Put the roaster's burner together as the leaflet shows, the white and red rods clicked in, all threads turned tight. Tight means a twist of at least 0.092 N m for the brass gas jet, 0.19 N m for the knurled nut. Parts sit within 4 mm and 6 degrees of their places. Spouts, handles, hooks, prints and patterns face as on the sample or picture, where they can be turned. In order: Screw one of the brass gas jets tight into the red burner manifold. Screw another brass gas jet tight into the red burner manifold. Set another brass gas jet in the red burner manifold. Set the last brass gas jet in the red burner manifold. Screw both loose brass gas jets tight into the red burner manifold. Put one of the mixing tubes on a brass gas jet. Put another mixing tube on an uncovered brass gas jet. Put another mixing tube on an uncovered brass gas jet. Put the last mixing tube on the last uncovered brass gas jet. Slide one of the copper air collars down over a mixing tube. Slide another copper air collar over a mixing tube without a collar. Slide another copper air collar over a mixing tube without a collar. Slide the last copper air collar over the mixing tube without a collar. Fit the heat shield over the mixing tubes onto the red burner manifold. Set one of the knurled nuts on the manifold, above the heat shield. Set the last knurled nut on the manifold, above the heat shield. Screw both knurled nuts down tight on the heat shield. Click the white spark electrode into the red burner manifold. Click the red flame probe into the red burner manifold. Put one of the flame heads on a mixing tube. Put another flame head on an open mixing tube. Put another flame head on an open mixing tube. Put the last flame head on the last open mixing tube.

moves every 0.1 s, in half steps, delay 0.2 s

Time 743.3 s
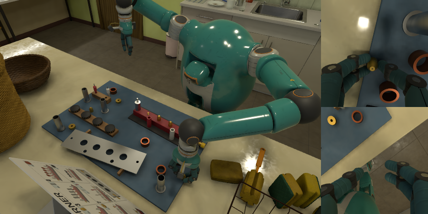C542 R465618491500600500463500593034t500473646i512525647m488525647e463577563 L525664346499600500407499537010t500513646i512486647m488486647e599589355

L500500500t500488494i500508496m500508496
L500490500t500487494i500509496m500509496
L499480501500496500500t500487494i500510496m500510496
L500472506500480500500
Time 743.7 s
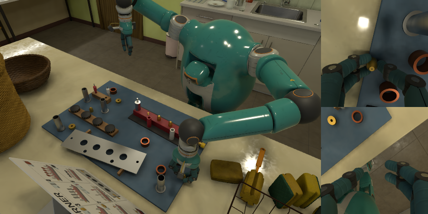C542 R464618491500600500463500593034t500473646i512525647m488525647e463577563 L525664346499600500407499537007t500511645i512487646m488487646e599589355

L499466513500462500500
L500458524500442500500e503470505
L503454535500430500500
L503458545500424500500
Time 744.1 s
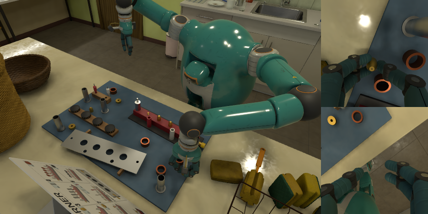C542 R465618491500600500463500593034t500473646i512525647m488525647e463577563 L525657348499600499402499518006t500511645i512487646m488488646e599586356

L502468552500422500500
L503478556500422500500
L505484561500424500500
L505492561501424501500e496478507
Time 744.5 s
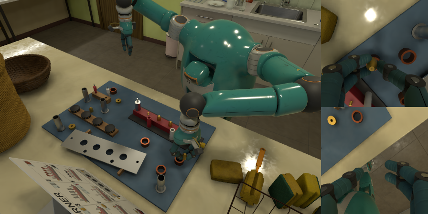C542 R465618491500600500463500593034t500473646i512525647m488525647e463577563 L526649357499600499405499468006t500511645i512487646m488488646e601580357

L504496562501422501500
L505498563501422499500
L505500563501422499500
L504500562501422501500
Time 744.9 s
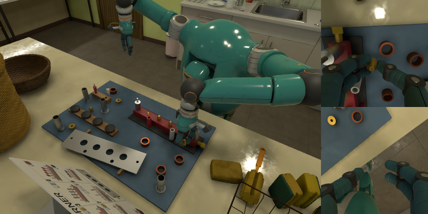C542 R465618491500600500463500593034t500473646i512525647m488525647e464577563 L527647372499600499444498417006t500511645i512487646m488488646e600575358

L503500559501426501500
L503500554500434500500e481482510
L502500542500446500500
L502500531500462500500
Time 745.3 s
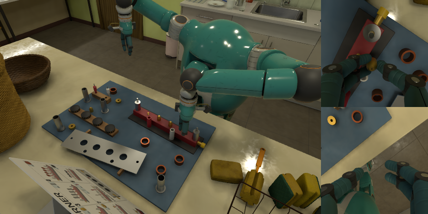C542 R465618491500600500463500593034t500473646i512525647m488525647e463577563 L528647386499600499496499400006t500511645i512487646m488488646e597573360

L501500520501476499500
L500500508501488501500
L499500501501496501500
L500500500
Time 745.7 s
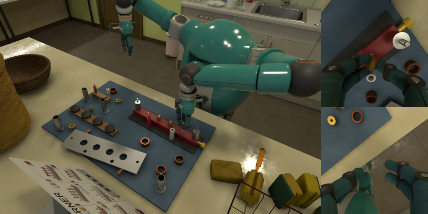C542 R464618491500600500463500593034t500473646i512525647m488525647e464577563 L528647392500600499522499402006t500511645i512487646m488488646e594570361

hold
hold
L500508500499500499500
L501518501
L501522501499500499500
